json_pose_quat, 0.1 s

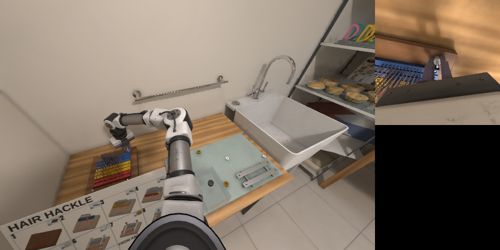R 780 254 805, 0 1 -100, 56 -83 0, 16. Base. Camera 252 -15 1418, 74 -14 -66, -18 -98 0
{"arm": {"position": [0.780, 0.254, 0.805], "rotation": [0.002, -0.956, -0.294, -0.002], "gripper": 0.016}, "base": [0.000, 0.000, 0.000]}

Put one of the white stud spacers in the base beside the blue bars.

{"arm": {"position": [0.780, 0.254, 0.803], "rotation": [0.002, -0.956, -0.294, -0.001], "gripper": 0.026}}
